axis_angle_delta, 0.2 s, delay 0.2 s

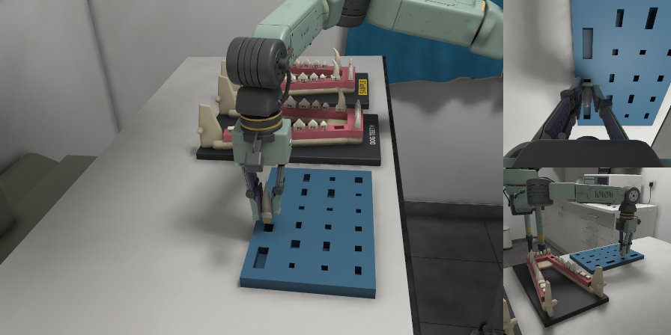R 703 315 68, 0 0 -100, -100 4 0, 17. Camera 599 960 538, 16 -84 -52, -99 -15 -7

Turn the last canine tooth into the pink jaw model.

position: -2.9 -7.6 5.0; rotation: 0.00 0.01 1.00 24.3; gripper: 1.2
